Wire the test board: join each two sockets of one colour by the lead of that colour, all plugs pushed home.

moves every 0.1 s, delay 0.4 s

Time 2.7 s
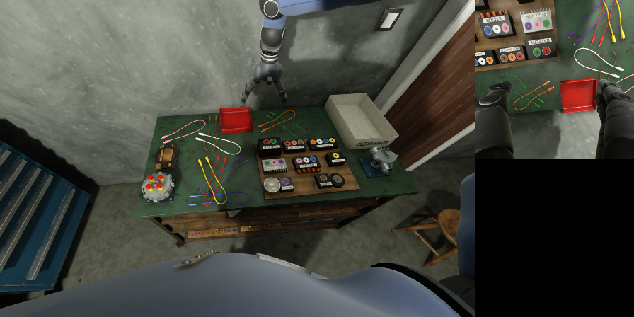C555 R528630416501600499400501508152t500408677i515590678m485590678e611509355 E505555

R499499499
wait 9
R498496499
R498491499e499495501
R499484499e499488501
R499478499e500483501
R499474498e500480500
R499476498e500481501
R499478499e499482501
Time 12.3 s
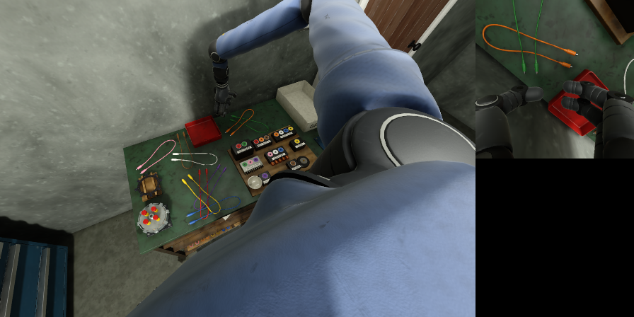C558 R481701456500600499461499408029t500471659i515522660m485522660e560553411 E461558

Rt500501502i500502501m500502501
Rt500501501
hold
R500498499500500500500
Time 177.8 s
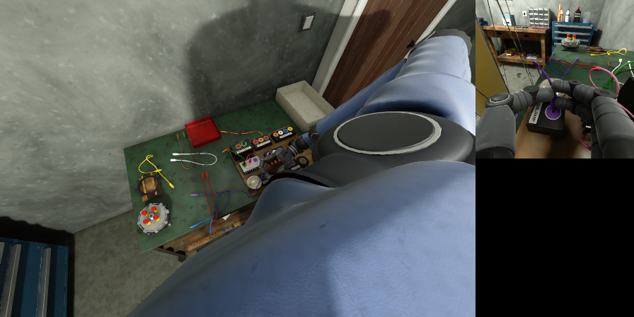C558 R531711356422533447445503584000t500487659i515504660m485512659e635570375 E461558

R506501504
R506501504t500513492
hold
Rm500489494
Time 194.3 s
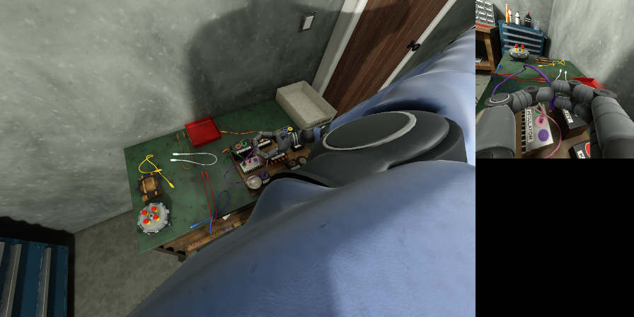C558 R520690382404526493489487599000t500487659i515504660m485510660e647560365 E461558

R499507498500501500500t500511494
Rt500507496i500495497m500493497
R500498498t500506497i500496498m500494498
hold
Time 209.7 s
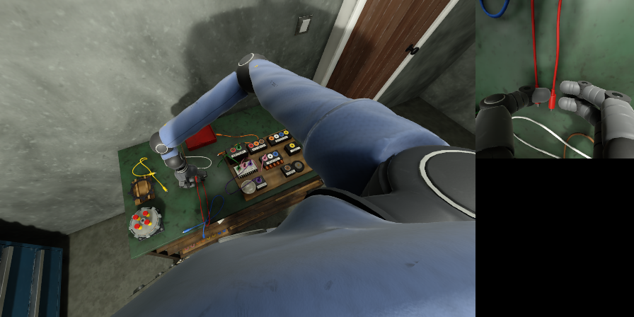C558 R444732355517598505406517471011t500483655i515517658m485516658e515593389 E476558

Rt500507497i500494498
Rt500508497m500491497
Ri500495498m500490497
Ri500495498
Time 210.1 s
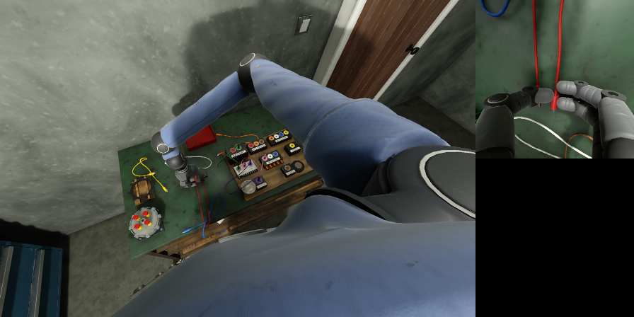C558 R444732355516599505406517471004t500487655i515512657m485515658e515593389 E476558

hold
Rt500509496i500494498m500489497
hold
hold
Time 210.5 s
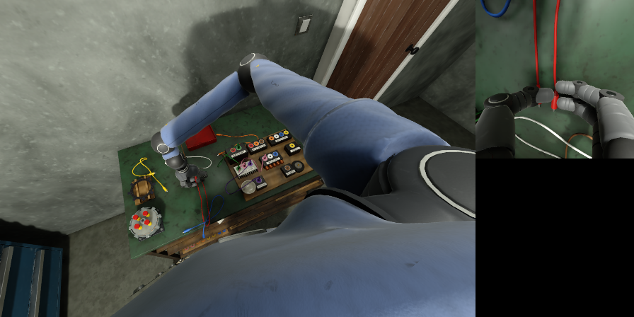C558 R444732355516599505406517471002t500488656i515510658m485515658e515593389 E476558

R493502496499500504500t500510494i500494497m500489496
R486500494497500509500
R485501494496500511500
R489502496497500511500t500512493i500495497m500489496
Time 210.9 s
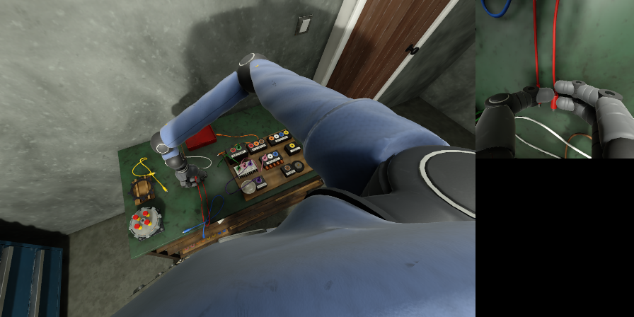C558 R444732355517598505406517471001t500487657i515509658m485514659e515593389 E476558

R494503497498500508500
hold
R499499498
R499496498e504497502
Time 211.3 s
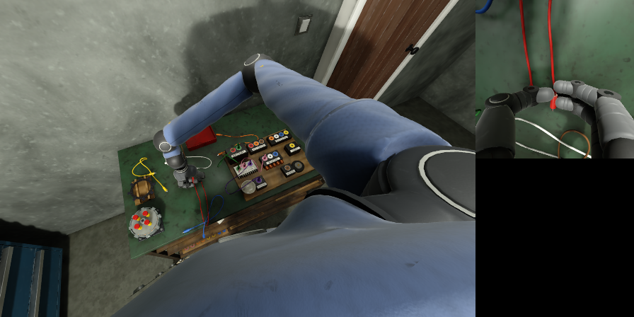C558 R439732353507600502405508471000t500487658i515507658m485512659e520594390 E476558

R499492498e503494503
R499487499t500509495i500497499m500492497e503493503
R500477498t500506497i500499500m500494498e504487505
R500467497e505481507
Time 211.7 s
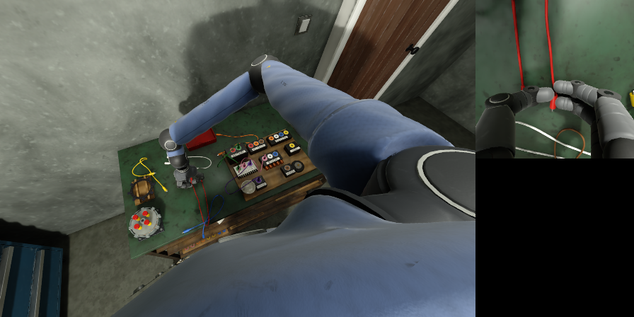C558 R437732352501600501404501471000t500487658i515507658m485512659e524595390 E476558

R501454495t500507496i500498499m500493497e505474508
R503444492t500508495i500496498m500492497e506468509
R503440489t500509494m500491496e505464509
R505440486t500510493i500495497m500490495e504463508
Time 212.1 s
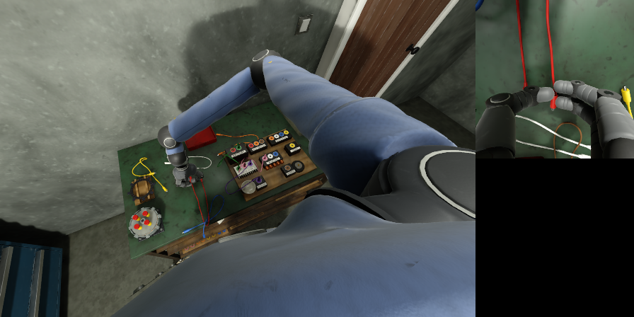C558 R438726352500600500404500471000t500487659i515508658m485512660e526591392 E476558

R505439486499500499500t500512493i500494497m500489495e504461507
R505439486t500513491i500493496m500488494
R504438487
R504438489
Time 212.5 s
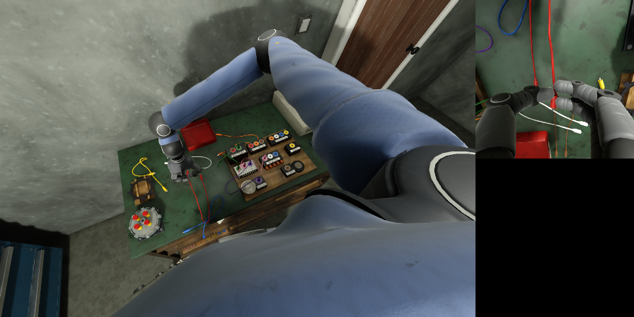C558 R439703349499600501404500471000t500487659i515508659m485512660e528577396 E476558

R502438492
R501438493e504455501
R500437495e506453500
R499438497e507458498
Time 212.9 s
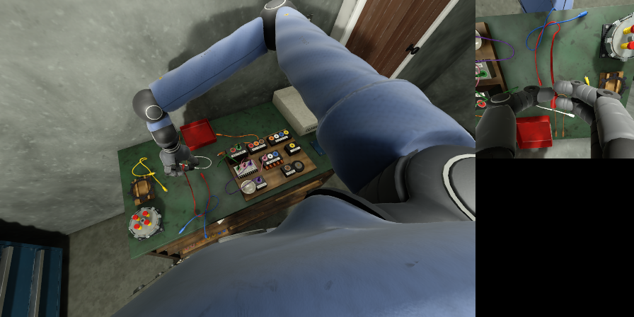C558 R442676344499600501404499471000t500488659i515507658m485512660e529560398 E476558

R499436498e509458497
R499436498e508458495
R498437498e509458494
R498437499e511455492
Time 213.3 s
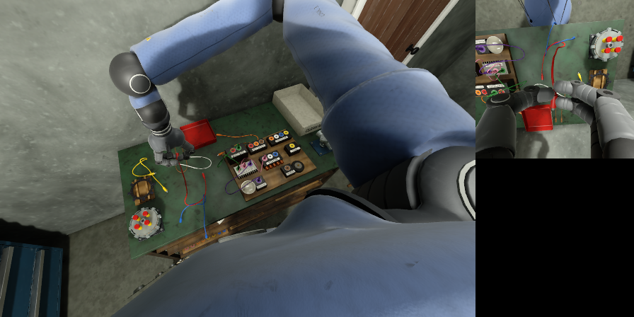C558 R443649342499600501404499471000t500488659i515507658m485512660e531541398 E476558

R498438498e511449488
R498437498e513449486
R498437498e514451484
R498438498e515451482
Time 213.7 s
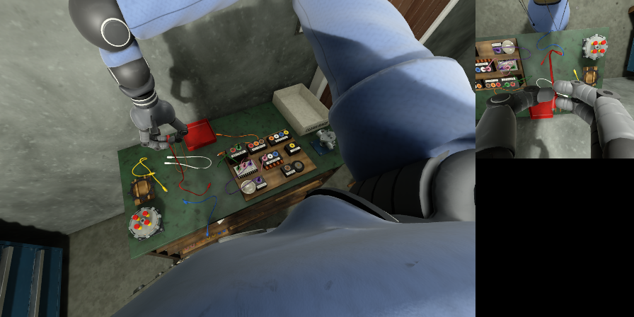C558 R443621342500600501404500471000t500488659i515507658m485512660e534521396 E476558

R499441498e515454481
R499447499e514459481
R499457499500500500500e513462480
R499470498e512467481
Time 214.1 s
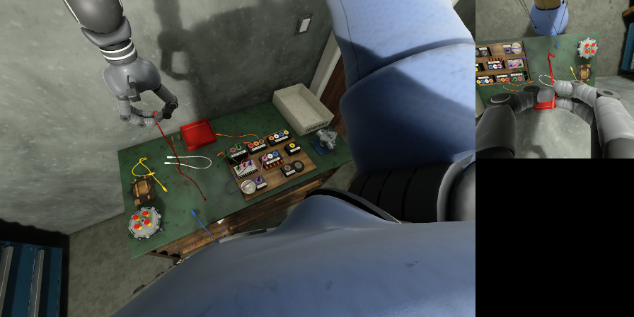C558 R443594342500600500404500471000t500488659i515507658m485512660e539498389 E476558

R499484498e508481488
Re504494496
Rt500511493i500495497m500489495
Rt500508495i500497499m500492497
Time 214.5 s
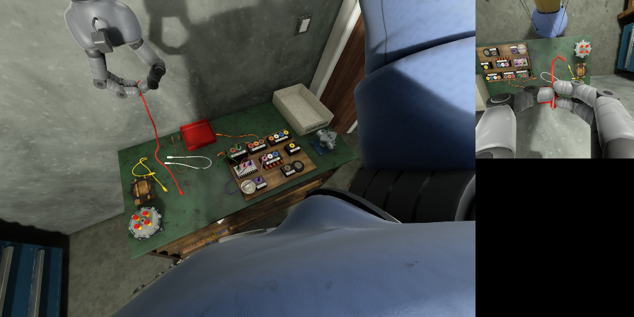C558 R443571342500600500404500472000t500488659i515507658m485512660e544478380 E476558

Rt500506496i500499499m500493497
hold
R500499496t500507496i500498499
hold
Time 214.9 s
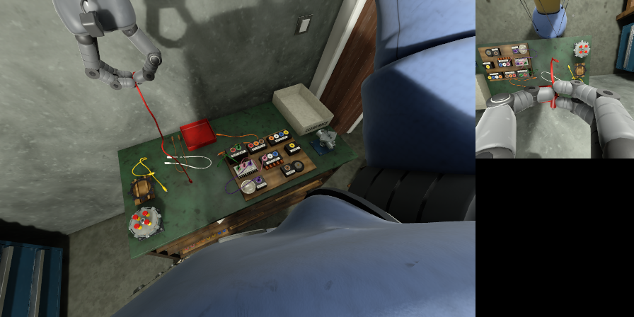C558 R442567342500600500404500472000t500488659i515507658m485512660e546472377 E476558

hold
hold
hold
hold
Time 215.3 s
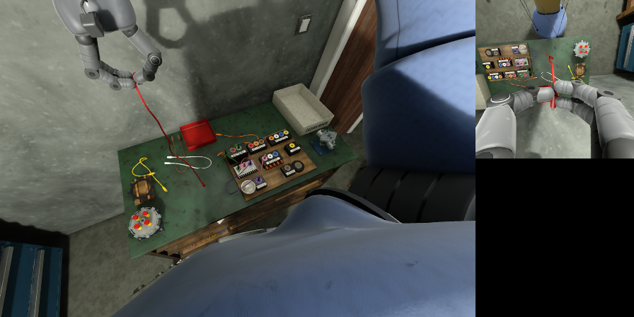C558 R443568342500600500404500472000t500488660i515508659m485512661e546473376 E476558

hold
hold
hold
hold
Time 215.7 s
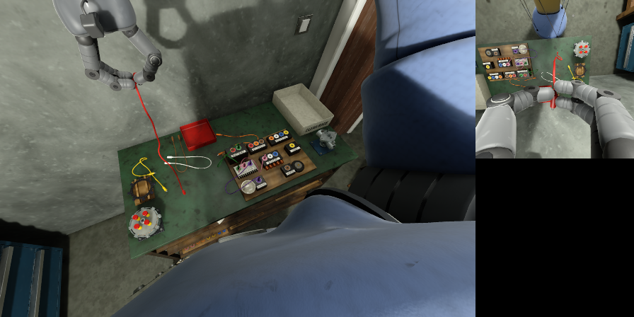C558 R443568342500600500404500472000t500488660i515508659m485512661e546473377 E476558

hold
hold
hold
hold
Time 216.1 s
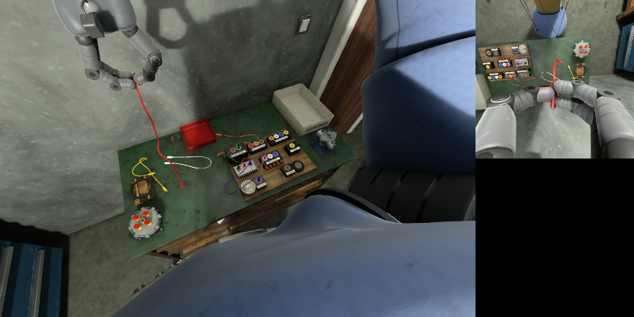C558 R443568342500600500404500472000t500488660i515508659m485512661e546473377 E476558

hold
hold
hold
hold
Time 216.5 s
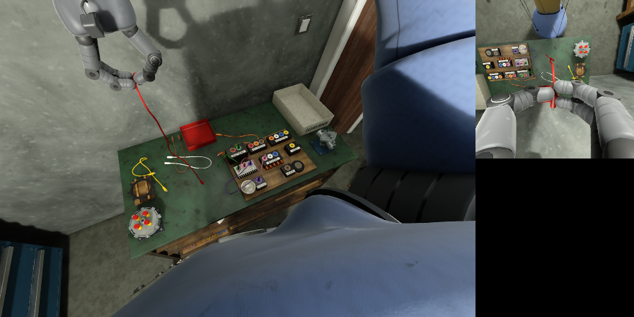C558 R443568342500600500404500472000t500488660i515508659m485512661e546473377 E476558

hold
hold
hold
hold
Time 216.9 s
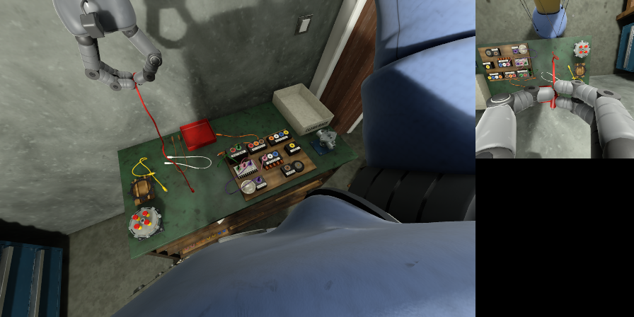C558 R443568342500600500404500472000t500488660i515508659m485512661e546473377 E476558

hold
hold
hold
hold
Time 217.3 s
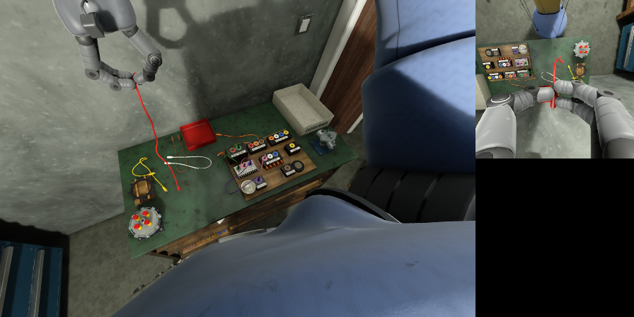C558 R443568342500600500404500472000t500488660i515508659m485512661e546473377 E476558

hold
hold
hold
hold
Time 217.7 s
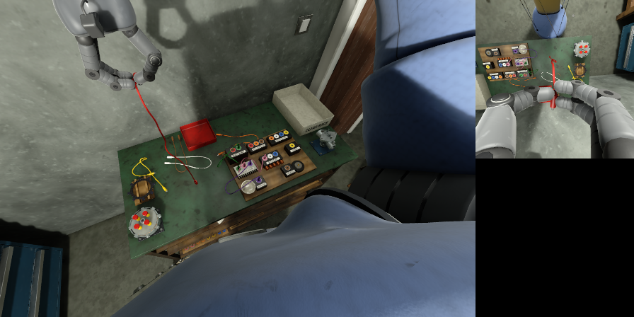C558 R443568342500600500404500472000t500488660i515508659m485512661e546473377 E476558

hold
hold
hold
hold
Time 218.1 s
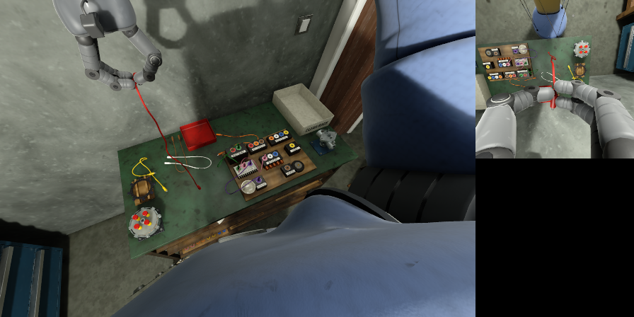C558 R443568342500600500404500472000t500488660i515508659m485512661e546473377 E476558

hold
hold
hold
hold
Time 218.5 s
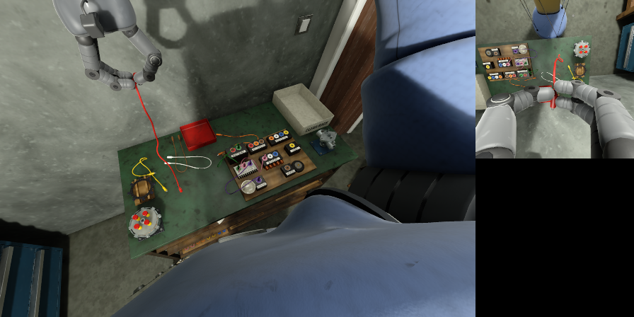C558 R443568342500600500404500472000t500488660i515508659m485512661e546473377 E476558

hold
hold
hold
hold
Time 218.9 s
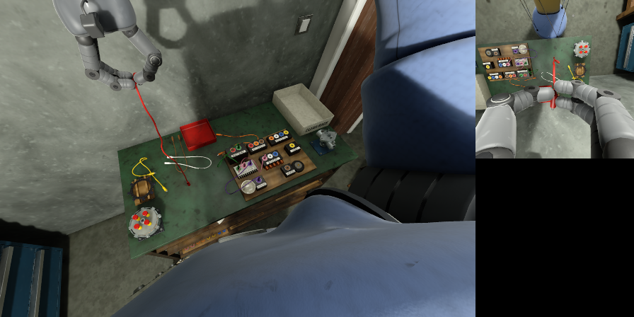C558 R443568342500600500404500472000t500488660i515508659m485512661e546473377 E476558

hold
hold
hold
hold
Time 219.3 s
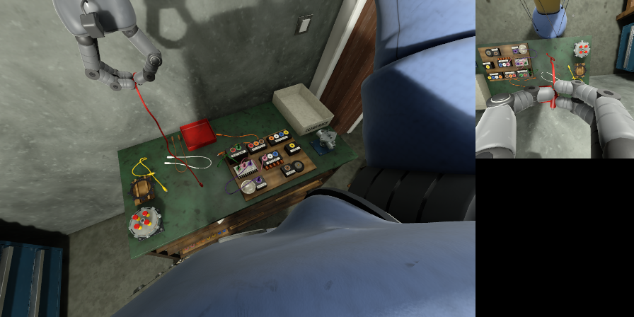C558 R443568342500600500404500472000t500488660i515508659m485512661e546473377 E476558

hold
hold
hold
hold
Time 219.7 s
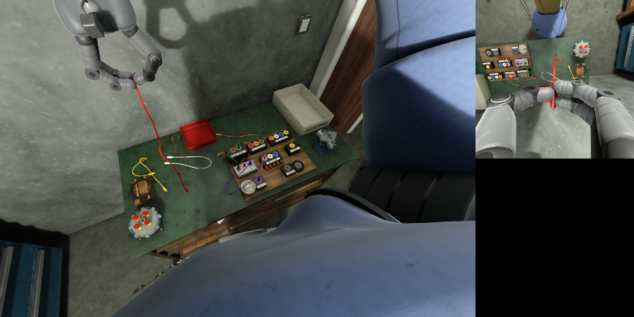C558 R443568342500600500404500472000t500488660i515508659m485512661e546473377 E476558

hold
hold
hold
hold
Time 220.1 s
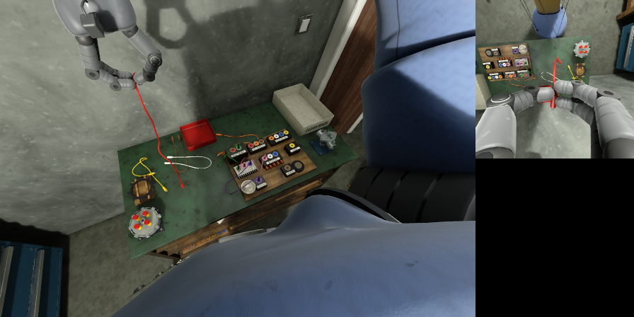C558 R443568342500600500404500472000t500488660i515508659m485512661e546473377 E476558

hold
hold
hold
hold
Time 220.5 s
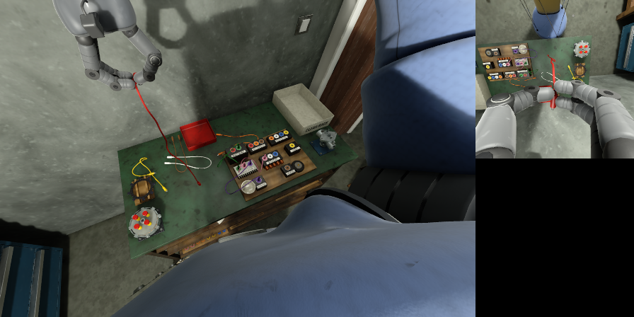C558 R443568342500600500404500472000t500488660i515508659m485512661e546473377 E476558

hold
hold
hold
hold
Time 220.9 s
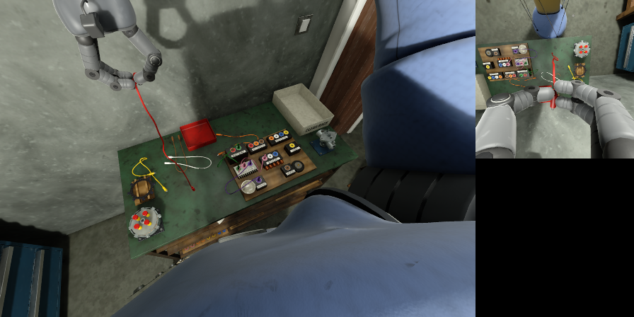C558 R443568342500600500404500472000t500488660i515508659m485512661e546473377 E476558

hold
hold
hold
hold
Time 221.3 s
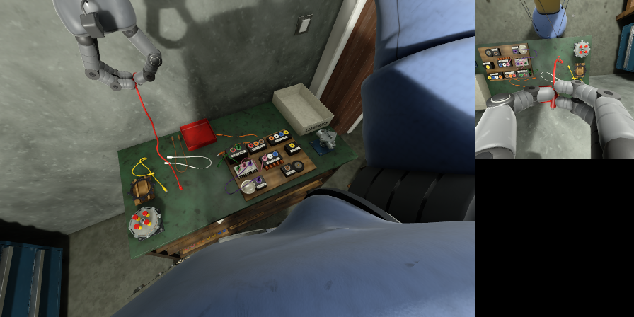C558 R443568342500600500404500472000t500488660i515508659m485512661e546473377 E476558

hold
hold
hold
hold
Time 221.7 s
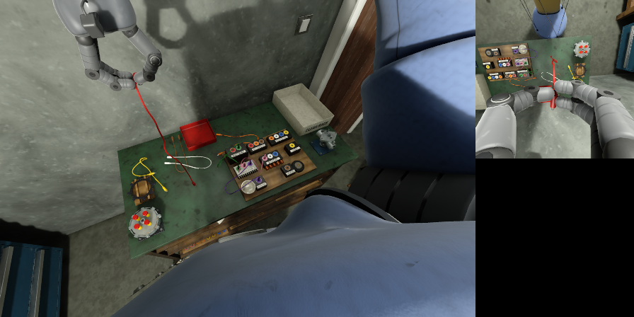C558 R443568342500600500404500472000t500488660i515508659m485512661e546473377 E476558

hold
hold
hold
hold
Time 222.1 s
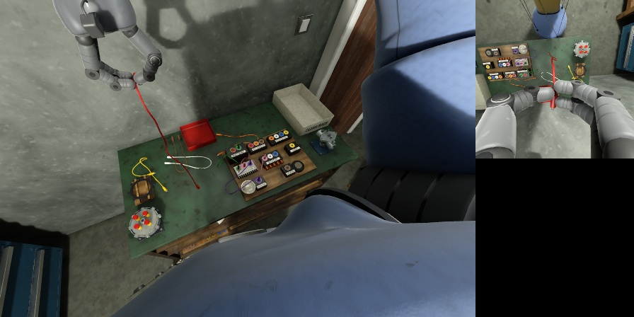C558 R443568342500600500404500472000t500488660i515508659m485512661e546473377 E476558

hold
hold
hold
hold
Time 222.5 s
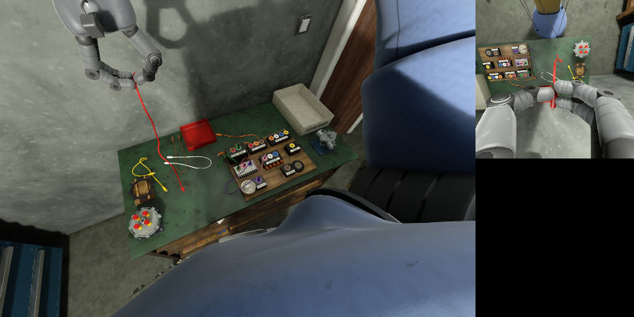C558 R443568342500600500404500472000t500488660i515508659m485512661e546473377 E476558

hold
hold
hold
hold
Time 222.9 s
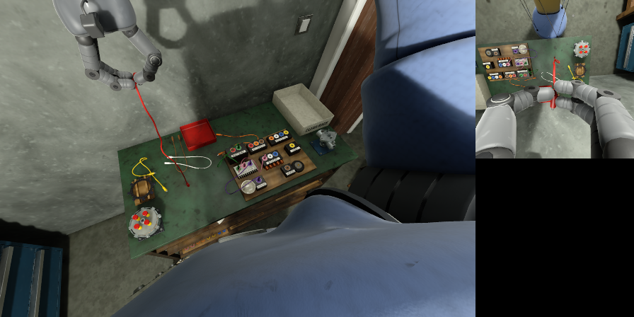C558 R443568342500600500404500472000t500488660i515508659m485512661e546473377 E476558

hold
hold
hold
hold
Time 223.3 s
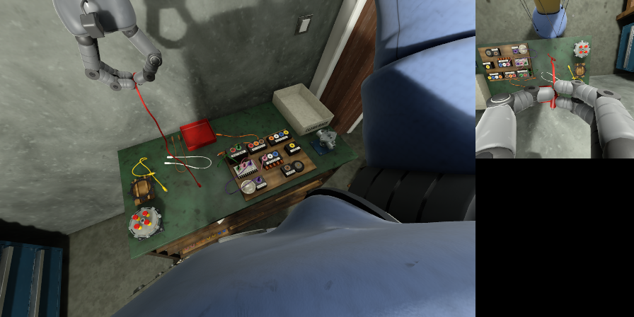C558 R443568342500600500404500472000t500488660i515508659m485512661e546473377 E476558

hold
hold
hold
hold
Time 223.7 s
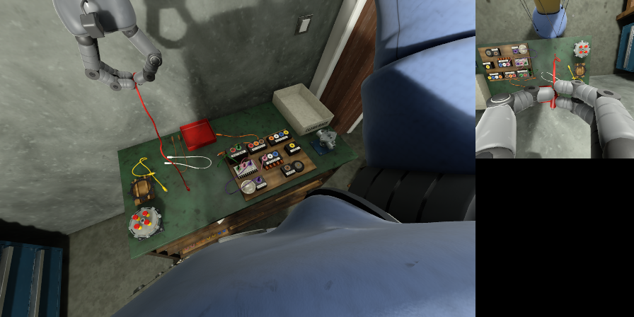C558 R443568342500600500404500472000t500488660i515508659m485512661e546473377 E476558

hold
hold
hold
hold
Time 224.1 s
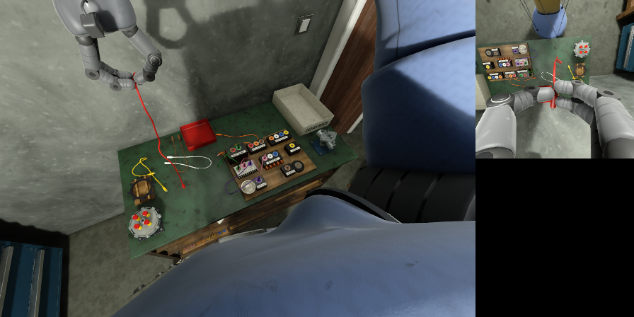C558 R443568342500600500404500472000t500488660i515508659m485512661e546473377 E476558

hold
hold
hold
hold
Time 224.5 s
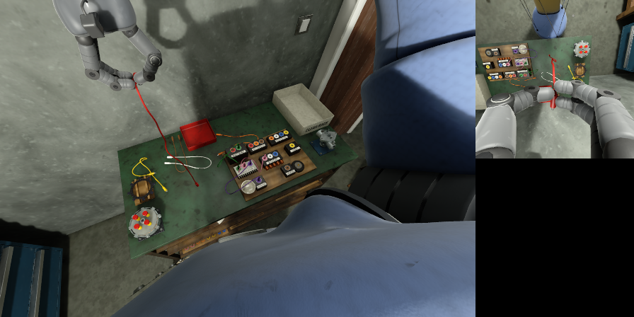C558 R443568342500600500404500472000t500488660i515508659m485512661e546473377 E476558

hold
hold
hold
hold
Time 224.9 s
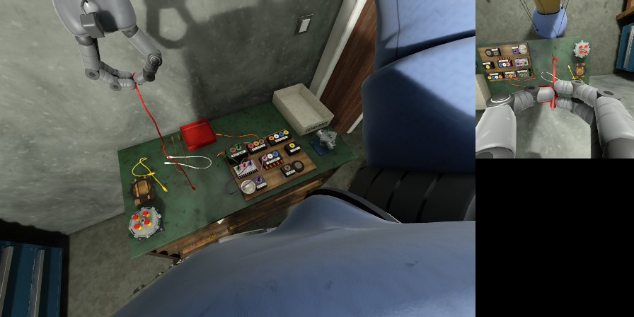C558 R443568342500600500404500472000t500488660i515508659m485512661e546473377 E476558

hold
hold
hold
hold
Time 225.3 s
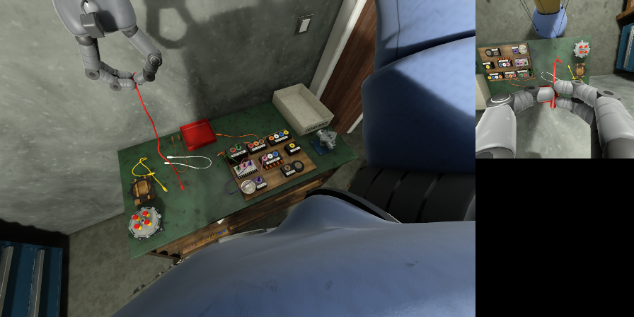C558 R443568342500600500404500472000t500488660i515508659m485512661e546473377 E476558

hold
hold
hold
hold
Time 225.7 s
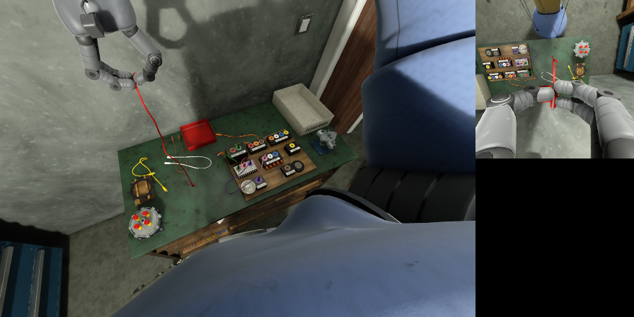C558 R443568342500600500404500472000t500488660i515508659m485512661e546473377 E476558

hold
hold
hold
hold
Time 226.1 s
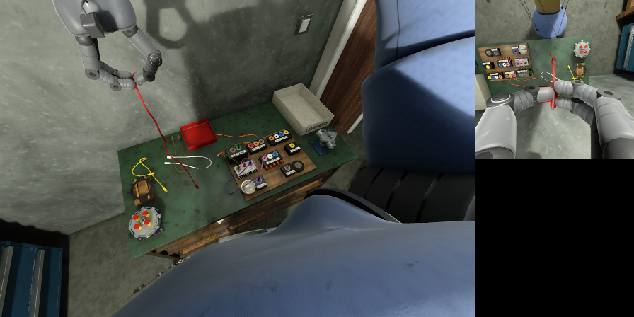C558 R443568342500600500404500472000t500488660i515508659m485512661e546473377 E476558

R499501498
R496514498499501500500e500497498
R492530500499502501500e498492494
R487544503498506502500t500507495i500497498e494506503
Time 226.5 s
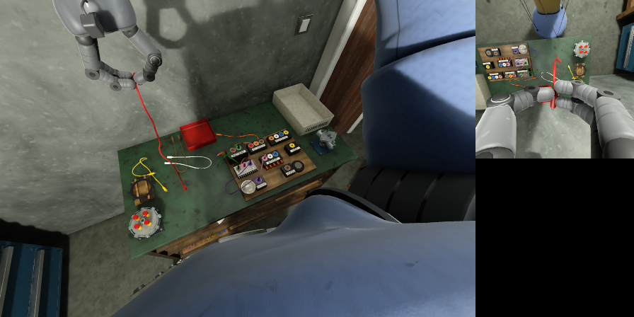C558 R443568342500600500404500472000t500488660i515508659m485512661e546473377 E476558

R484552504495511503500t500509494i500496497m500491496e492529518
R484549507493515504500t500510494i500495497e497542526
R486540508493517504500t500511493i500494497m500490495e505543526
R492526505492518505500t500512492i500493496m500489494e514538521
